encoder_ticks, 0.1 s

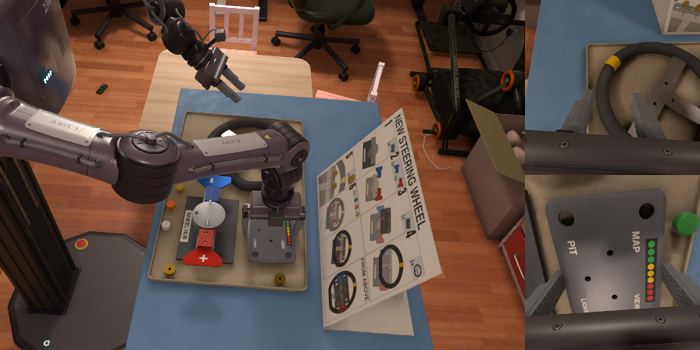R joints 79 10 -102 49 -72 2 -144, 587 -102 24, -1 0 -100, 100 7 -1, 110. L joints 44 86 -78 131 -9 -38 -90, 478 264 132, 75 -11 -66, -15 -99 0, 44. Torso joints 806. Base. Camera 520 -714 919, 3 66 -75, 100 4 8
2949,2166,883,2602,1224,2069,405,110,2545,3028,1162,3534,1947,1619,1024,44,806,0,0,2048

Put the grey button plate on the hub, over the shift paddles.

2945,2157,878,2588,1222,2075,400,100,2545,3027,1162,3533,1944,1619,1025,44,805,0,0,2048
